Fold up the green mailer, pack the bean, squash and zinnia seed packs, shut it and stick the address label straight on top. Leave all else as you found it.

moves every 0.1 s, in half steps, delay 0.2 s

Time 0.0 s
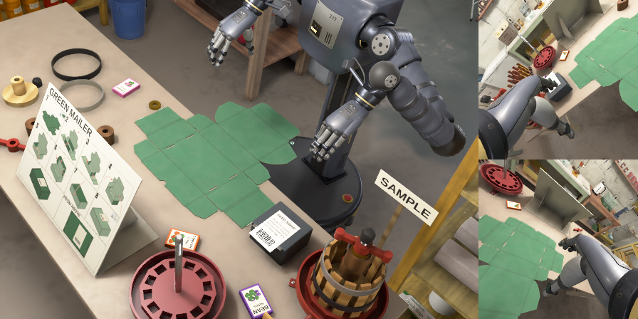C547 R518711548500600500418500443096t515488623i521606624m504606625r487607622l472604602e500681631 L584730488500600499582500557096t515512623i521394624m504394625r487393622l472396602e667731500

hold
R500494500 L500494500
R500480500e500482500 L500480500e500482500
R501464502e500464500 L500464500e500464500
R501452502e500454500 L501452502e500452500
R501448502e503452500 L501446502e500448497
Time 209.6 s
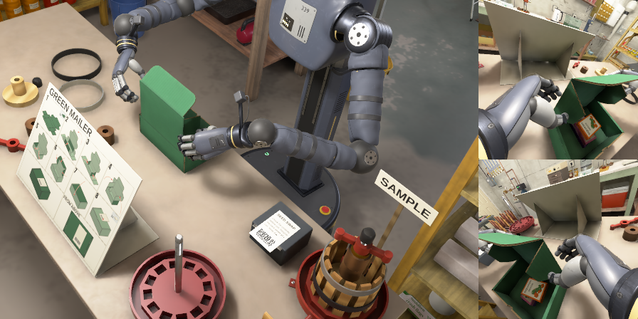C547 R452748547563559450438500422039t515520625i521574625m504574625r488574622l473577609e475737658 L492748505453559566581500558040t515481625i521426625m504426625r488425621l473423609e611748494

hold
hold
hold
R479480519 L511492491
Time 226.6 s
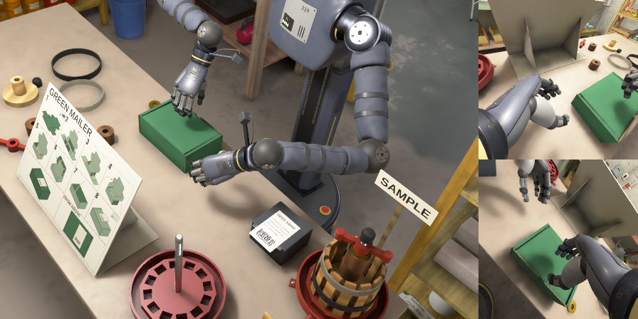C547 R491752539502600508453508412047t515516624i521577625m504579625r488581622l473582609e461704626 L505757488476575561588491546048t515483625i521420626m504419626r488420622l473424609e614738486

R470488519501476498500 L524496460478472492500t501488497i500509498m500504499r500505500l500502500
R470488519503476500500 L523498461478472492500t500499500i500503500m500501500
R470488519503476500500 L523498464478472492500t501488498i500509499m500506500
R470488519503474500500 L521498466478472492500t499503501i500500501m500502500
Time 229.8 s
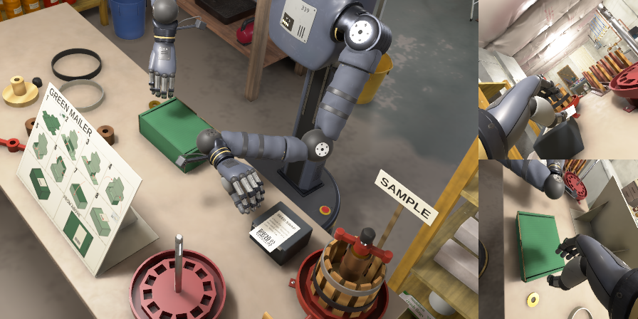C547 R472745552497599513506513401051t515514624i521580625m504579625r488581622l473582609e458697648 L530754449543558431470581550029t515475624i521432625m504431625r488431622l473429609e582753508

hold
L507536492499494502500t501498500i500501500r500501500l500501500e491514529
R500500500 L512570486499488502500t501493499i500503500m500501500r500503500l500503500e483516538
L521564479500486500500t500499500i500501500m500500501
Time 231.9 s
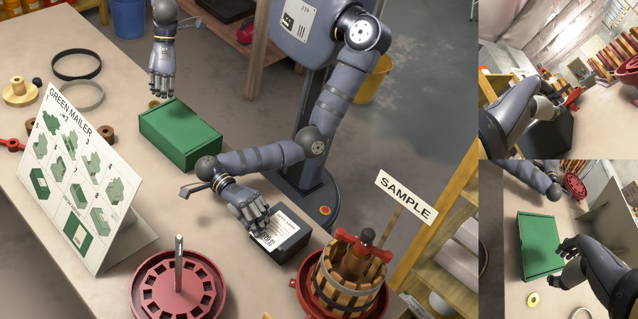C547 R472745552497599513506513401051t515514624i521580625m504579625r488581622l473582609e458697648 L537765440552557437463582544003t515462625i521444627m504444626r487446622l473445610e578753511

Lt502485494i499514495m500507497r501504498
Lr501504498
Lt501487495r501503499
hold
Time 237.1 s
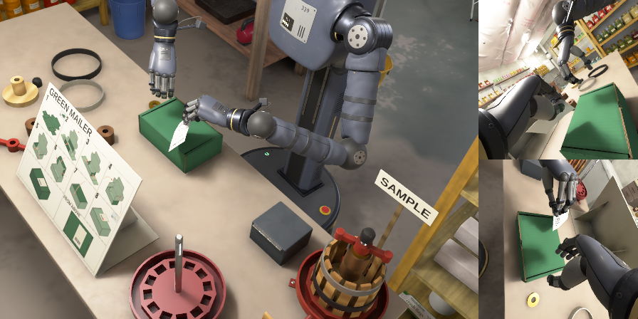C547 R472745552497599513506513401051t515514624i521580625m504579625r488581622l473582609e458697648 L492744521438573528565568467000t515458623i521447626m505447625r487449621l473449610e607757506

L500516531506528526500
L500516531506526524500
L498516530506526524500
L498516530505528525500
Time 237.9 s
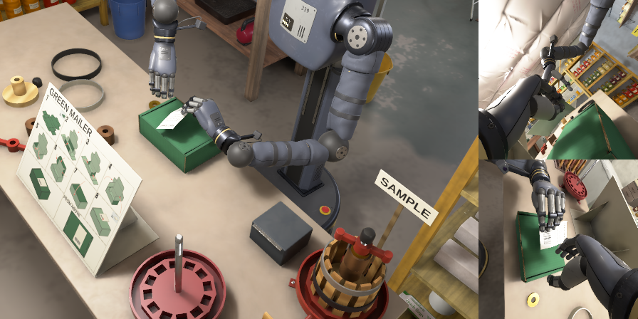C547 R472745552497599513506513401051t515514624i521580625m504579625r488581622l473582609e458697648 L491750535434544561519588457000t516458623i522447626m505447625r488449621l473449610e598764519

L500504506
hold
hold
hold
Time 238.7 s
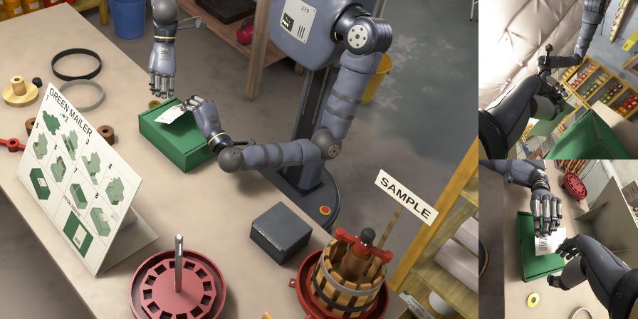C547 R472745551497599513506513401051t515514624i521580625m504579625r488581622l473582609e458697648 L491752539437537568507590457000t516458623i522447626m505447625r488450621l473449610e593763520

R513524442 L498528499
R510524461
R506526481 L500502503
R501528493e501506496 Lm499500500r500503498
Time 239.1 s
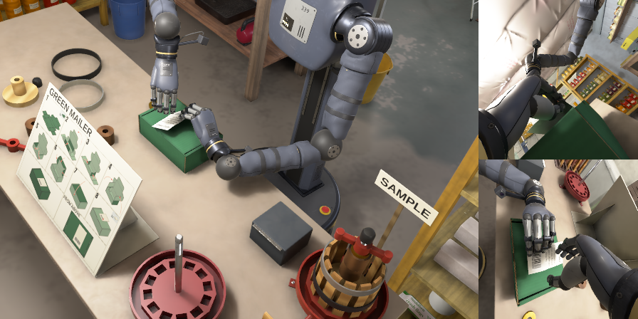C547 R475750539497599515506515401051t515514624i521580625m504579625r488581622l473582609e459699635 L490760539437537568507590458000t516458623i522447626m505447625r488450621l473449610e593763519

R498530499 L500500500
R500530500
R502528501
R502522501
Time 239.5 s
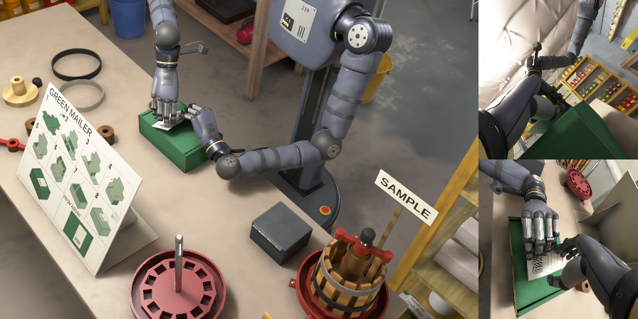C547 R475756537497599514506514401051t515514624i521580625m504579625r488581622l473582609e459701633 L490760539437537568507590457000t516458623i522447626m504447625r488450621l473449610e592763520

R500516500
R500512500
R500510500
Lt500488496m501503499
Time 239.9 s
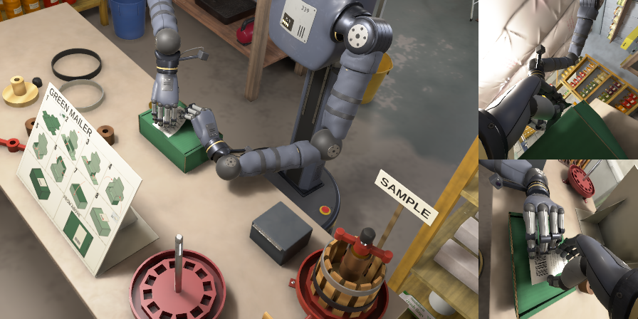C547 R475760537497599514506514401051t515514624i521580625m504579625r488581622l473582609e460704633 L490760539437537568507590457000t516458623i522447626m504447625r488450620l473449610e592763519

hold
hold
R500502500507498501500i500500501 L499500502500498500500
R498502499513496500500 L497500503500496500500
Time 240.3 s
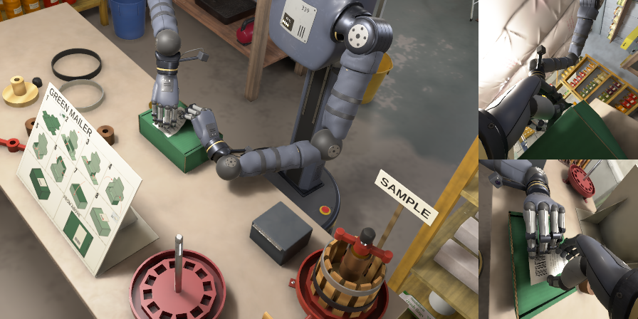C547 R475761537497599514506514401051t515514624i521580625m504579625r488581622l473582609e460705633 L490760539437537568507590457000t516458624i522447626m504448624r488451620l473449610e593763519

R500504497513496500500
R500508497510498501500
R500512500507500501500
R499514502506500500500 Lt499487495m500501499r500499500
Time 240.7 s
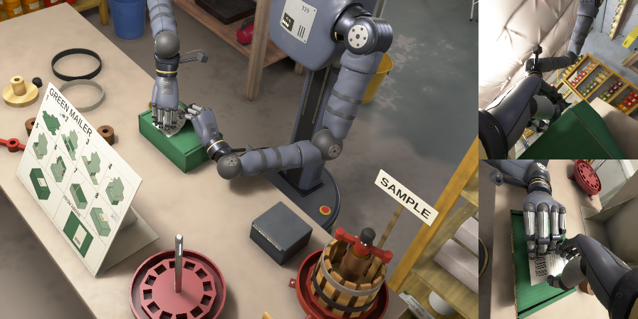C547 R475761537496598521508521403051t515513624i521579626m504579625r488581622l473582609e460703629 L490760539436537567508590458000t516459624i522447626m504448624r488451620l473449610e593763520

R499514502i500502500
Ri500503500 Lr500498501
hold
Rt500502500i500504500
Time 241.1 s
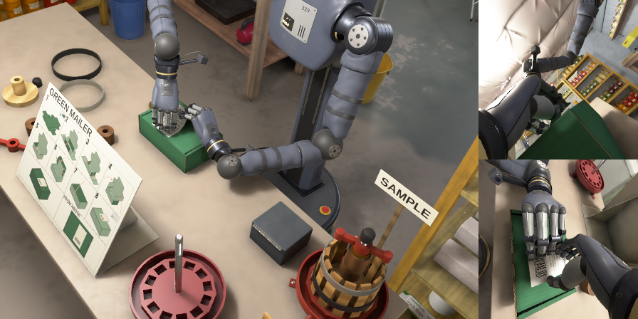C547 R475761536496597523508523403051t515512624i521578625m504579625r488581622l473582609e460703627 L490760540436537567508590458000t516459624i522447626m504449624r488451620l473449610e593763520

Ri500505500 Lt499490496i499509496
Rt500503500 Lt500497499i499503499
Lt500501500i500499500m500499500l500499500
Ri500506501m500501501 Lt500502500i500498500m500497500r500498500l500497500
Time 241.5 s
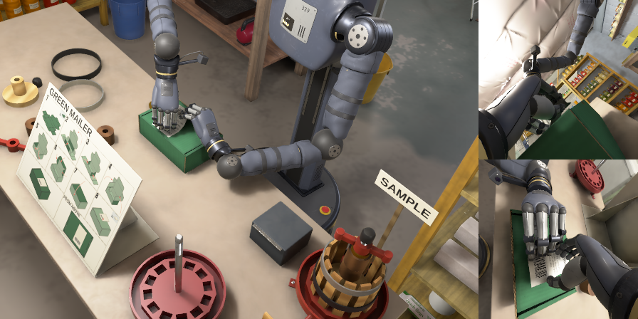C547 R475762536496597523508523403051t515512624i521578625m504579625r488581622l473582609e460703627 L490760540436537567508590458000t516459624i522447626m504449624r488450620l473449610e593763520

Rt500503500 L498500499t500503500i500497500m500496500r500496500l500496500
Ri501506501 Lt500504500i500496500m500495500r500495500l500495500
Rt499500500i501507501 Lt499508500i500493500m500493501r500491501l500491500
R500512503504500501500t500499500 Lt498509500l500493500
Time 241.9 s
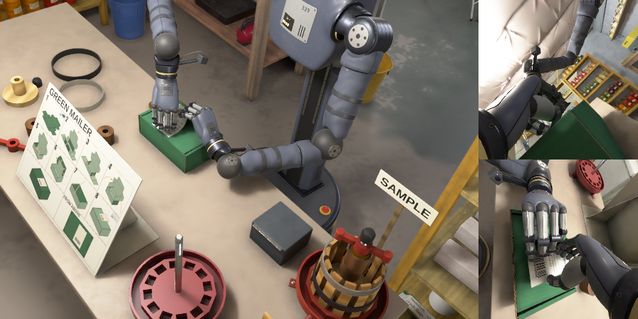C547 R475762537496597523508523403049t515515624i521578625m504580625r488581622l473582609e460703627 L490760540436537567507590458001t517461624i522444626m504446624r488447620l473446609e593763520

Lt497509500i499497499m500496501r500494501l500494500
Ri500507500m500501500 Lt496507501l500496500
Rt500499500i500508500 L498502496500498500500t496505501
Rt500498500 L509502487500486500500
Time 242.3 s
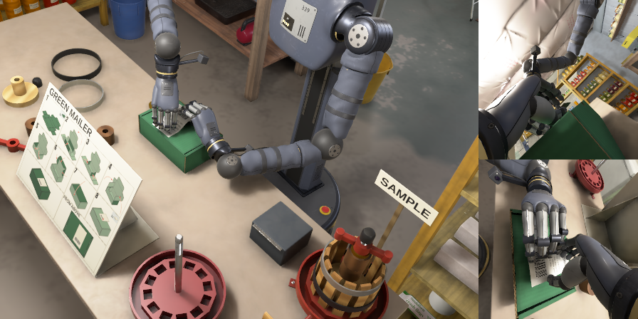C547 R475761537496597523508523403050t515515624i521579625m504580625r488581622l473582609e460703627 L490760540436537567507590457015t517469624i521438625m504439625r488439621l473438609e593763520

L522500477500474500500t496502500m500499500
Rt500498500i501507501 L529500472501470498500t496501500
Rt500499500 L531502474501470498500t498500500
Rt500501500m499503501 L531502474500470500500t500498500
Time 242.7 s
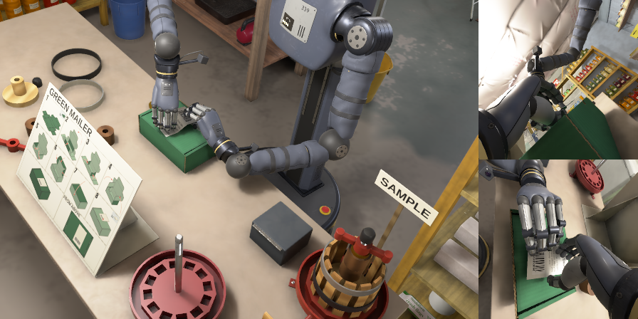C547 R475761537496597523508523403051t515513624i521580625m504579625r488581622l473582609e460703627 L493760537428537559513590459019t514472625i521438625m504439625r488438621l473436610e599765522

Rt500501500 L529502475500470500500t502496500
L519500484500482500500t504495500
Rm500499500 L505502494500494500500
Ri500505500 L497502497
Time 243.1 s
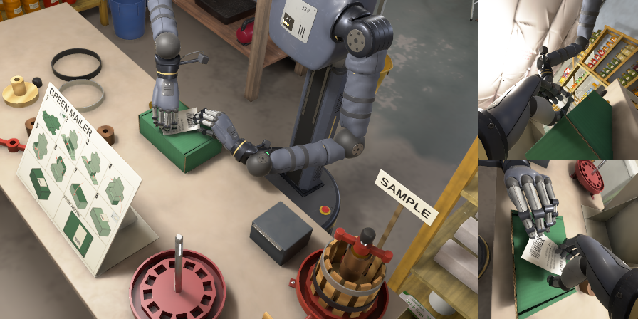C547 R476761536496597523508523403053t515513624i521581626m503581626r488581622l473582609e460703627 L499760531417537542521590463018t512471625i521438625m504438625r488438621l473436610e612768528

hold
Ri500504500
hold
L497502500
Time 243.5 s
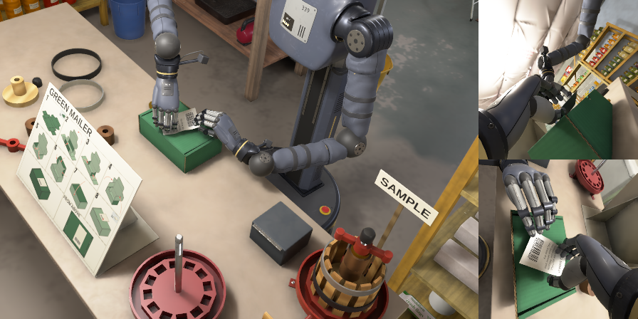C547 R476761536496597523508523403052t515514624i521581625m503580626r488581622l473582609e460703627 L499760531417537541522590463015t514468625i521438625m504438625r488438621l473436610e614768529

L496502499
R496514505 L496502499
Ri499503500
hold
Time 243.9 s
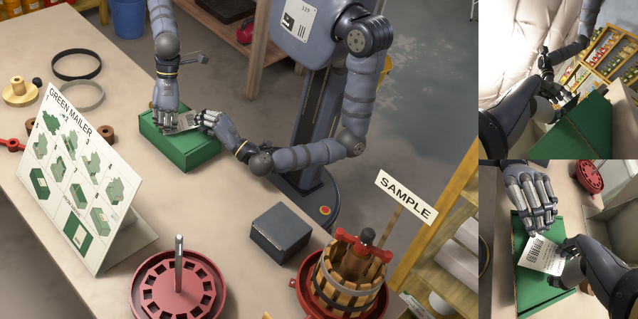C547 R476761536496597523508523403052t515514624i522581625m504580626r488581622l473582609e460703627 L499760531417537541521590463015t514468625i521438625m504438625r488438621l473436610e614768529

hold
L492502503
Rm501500500 L486502507
Ri499502501 L485502508
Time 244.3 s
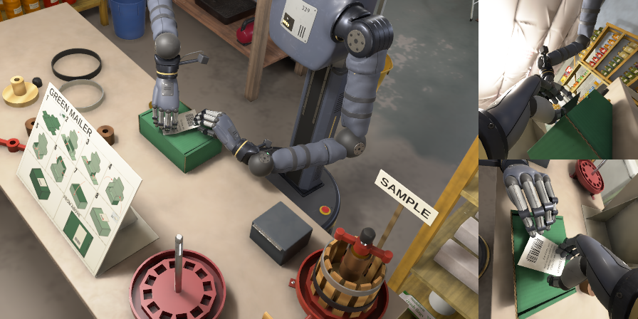C547 R476761536496597523508523403052t515514624i521581625m504580625r488581622l473582609e460703627 L498760531417537541521590463015t514468625i521438625m504438625r488438621l473436610e614768529

L486502507
hold
hold
R496514505 L497500500t501495500i500503501m500503501r500504500l499505500
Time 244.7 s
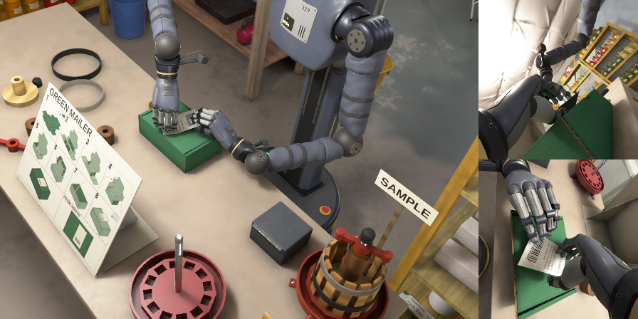C547 R476761536496597523508523403052t515514624i521581625m504580625r488581622l473582609e460703627 L496760532417537541522590463015t514468625i521438625m504438625r488438621l473436610e611768530

Ri499502500 Lt501494500m500504501
Lt500494500i500505500m500505500r500505500l500506500
Lt500494500i500507500m500506500r500505500l500506500
Ri499501501 Lt500494500i500507500m500506500r500505500l500506500
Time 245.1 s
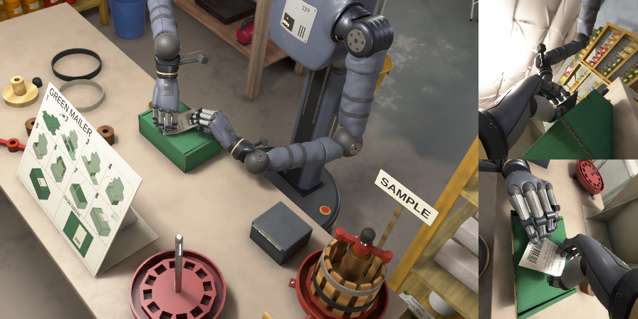C547 R476761536496597523508523403052t515514624i521581625m504580625r488581622l473582609e460703627 L496760533417537541522590463008t515464625i521441626m504441626r488442621l472440610e611768530

Li500506500m500505500r500505500
Lt500494498i500505498m500502499r500506500l500503500
Lt501485494i499508496m500503497r500505500l500504500
Lt502477490i499512495m500505497
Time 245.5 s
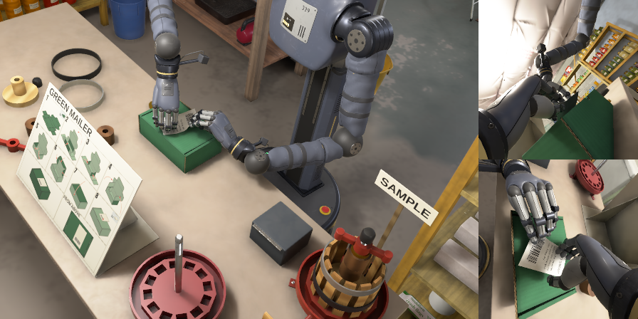C547 R476761536496597522508523403051t515514624i521580626m504580625r488581622l473582609e460703627 L496760533417537541521590463000t515460625i521446627m504447626r488448622l472447610e611768530

Lt503476490i499513495m500506497
Ri500501500 Lt503478490i499513494
Li499514494m500507497
hold
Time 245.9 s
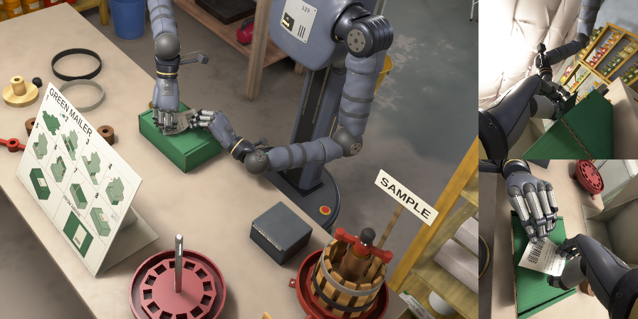C547 R476761536496597522508523403051t515514624i521580626m504580625r488581622l473582609e460703627 L496760533417537541522590463000t515457624i521447626m504446625r488452622l472450610e611768530

Ri500501500 Lt503480491
hold
hold
hold
Ri499501500
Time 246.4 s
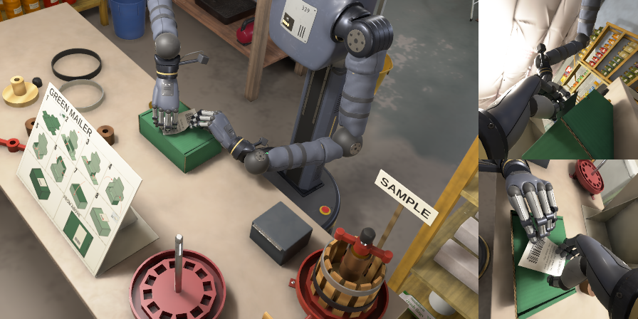C547 R476761536496597523508523403052t515514624i521580625m504580625r488581622l473582609e460703627 L496760533417537541522590463000t515457624i522447626m503446625r488452622l472450610e611768530

L500502497
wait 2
Rm499500500
Ri499500501
R492506506502502501500
R484492510496502502500
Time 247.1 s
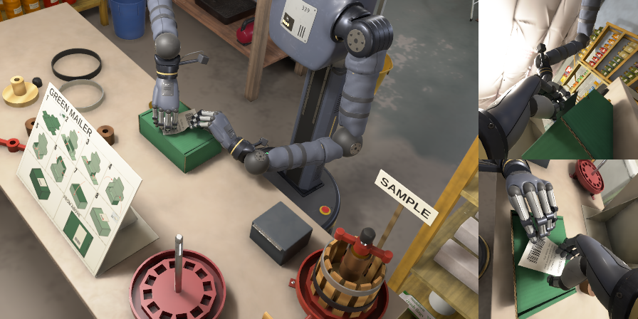C547 R476761536496597523508523403052t515514624i521581625m504580625r488581622l473582609e460703627 L496760533417537541521590463000t515456624i522447626m503446625r488452622l472450610e611768530

R470490514486502498500
R457494519474500496500i500499500
R456504523472502499500 Lt502480491m501508496
R462512520474502499500
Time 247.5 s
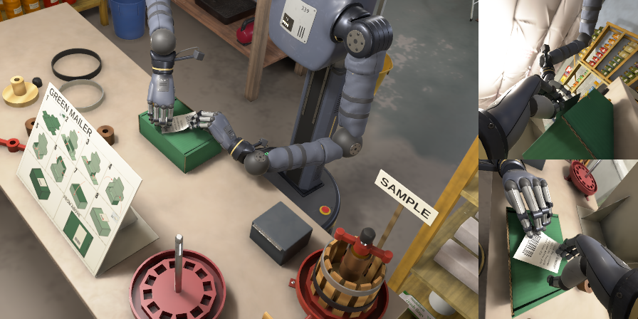C547 R471760538497599515507515401052t515514624i520581626m504580625r488581622l473582609e460704632 L495760532417537541522590463000t515457624i522447626m503446625r488452622l472450610e611768530

R474520512483500498500
R486526504
R497522500
Ri500501500 L500500500
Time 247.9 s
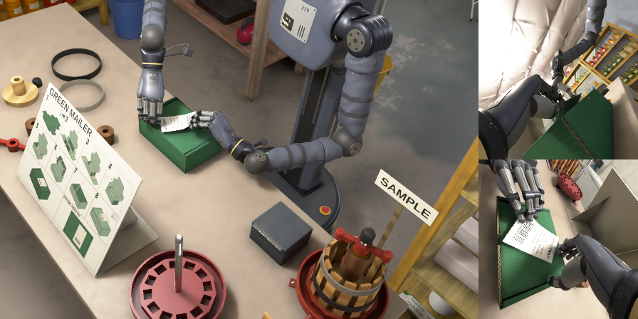C547 R464763541498600499507499400051t515514624i520580626m503580625r488581622l473582609e460708644 L495760532417537541522590463000t515457624i522447626m504446625r488452622l472450610e611768530

R500518503503500500500i501502500m501501500
hold
Ri501502500
Ri501502500 L498498499
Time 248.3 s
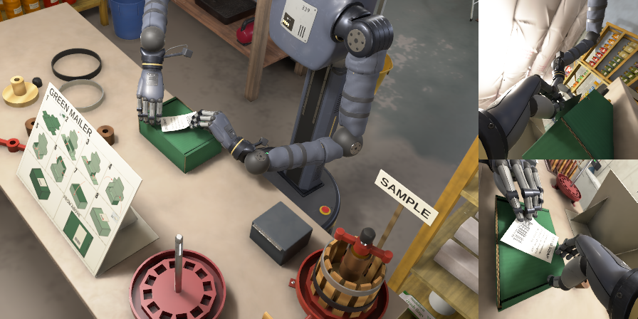C547 R464763541498600497507497400050t515514624i521579625m504580625r488581622l473582609e460709645 L496760532417537541522590463000t515457624i522447626m504446625r488452622l472450610e611768530

Ri500503500 L497494497
L495490496
L494490498
L496490499
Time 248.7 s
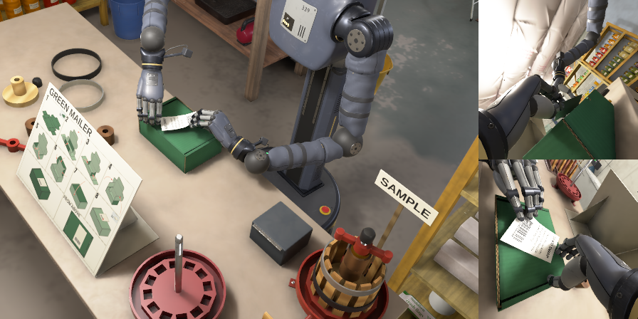C547 R464763541498600498507498400051t515514624i521579625m504580625r488581622l473582609e460709645 L496759532417537541521590463000t515457624i522447626m504446625r488452622l472450610e611768530

Rm500501501 L496490499
Rt500499501 L494490498
Ri501504501 L494492498
L494492498e499496489
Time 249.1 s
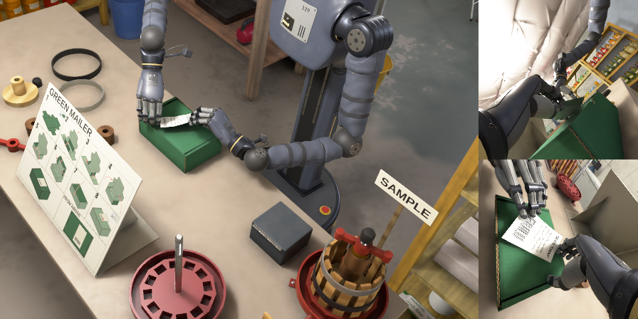C547 R464763541498600498507498400051t515514624i521579625m504580625r488581622l473582609e460709645 L495756532417537541522590463000t515457624i522447626m504446625r488452622l472450610e611768529

L494490498
L494490495
Ri500501500 L495490496t502481492i498515494
Rt499499500 L494490498
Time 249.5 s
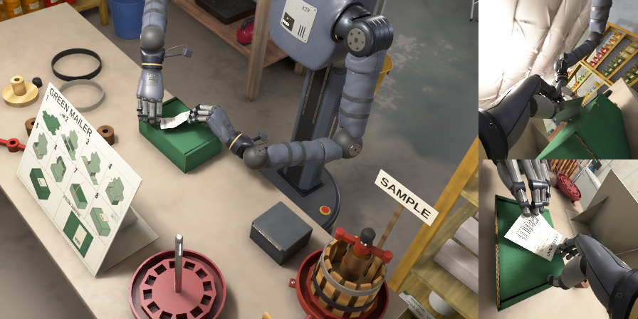C547 R464763541498600498507498400051t515514625i521581626m504580625r488581622l473582609e460709645 L494754532417537541522590463000t515457624i522447626m504446625r488452622l472450610e610767527

L496492499
hold
Rt500499499 L498500499
Ri500500499m499502500
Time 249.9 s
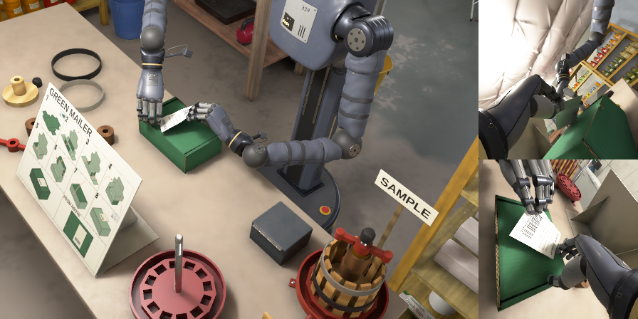C547 R464763541498600498507498400051t515514625i521581626m504580625r488581622l473582609e460709645 L493752532417537541522590463000t515457624i520447626m504447625r488452622l472450610e610767526

hold
R499512502
R493486502506496500500m500502501
R486462501507492501500i500499501e492468491 L497500500500498500500
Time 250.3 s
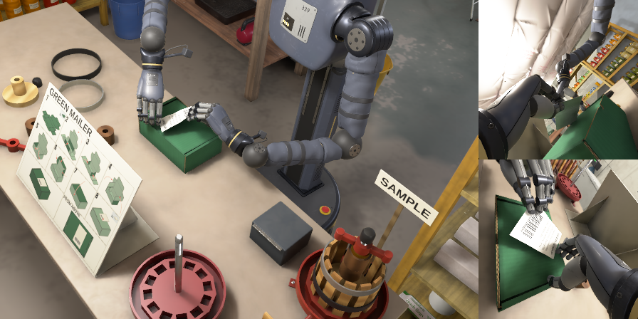C547 R464763541498600497507498400052t515513624i521581625m504580625r488581622l473582609e460709645 L494752532417537541522590463000t515457624i520447626m504447625r488452622l472450610e610767526

R490456497510486503500e493468478 L498502509502488501500
R500466494515480505500m500499500e495474466 L500504516502480504500
R505472494517476504500t500501501 L501504517503476505500
R502474494517476504500 L498504517503474505500e525508548
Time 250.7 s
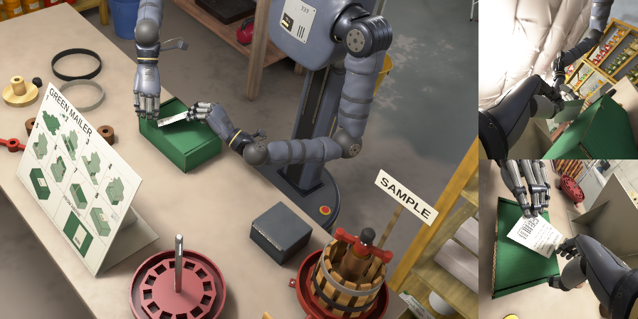C547 R462757541496600504515504401053t515513624i521580626m504582626r488581622l473582609e459704643 L493753533414536537523591465000t515457624i520447626m504447625r488452622l472450610e611768528

R502476494517476504500 L498506517502474504500e528504538
R504478495516478503500 L498506517502474504500e524504536
R510486495510486501500 L499506520503474505500e520506544
R514496493 L499504520503476505500e512504560
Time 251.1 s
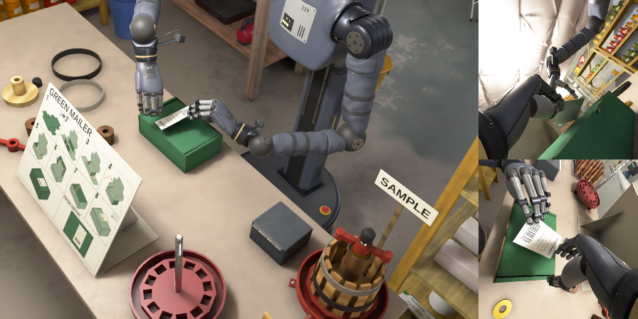C547 R462751540491598515532517407052t515514625i521580626m504581626r488581622l473582609e459699634 L492753536407532520526592471000t515457624i520447626m504447625r488452622l472450610e616770538

R515502495 L499504520502476504500
R515502495 L498506517503476503500
R515502495 L498510511502486501500
R516500493 L499510502
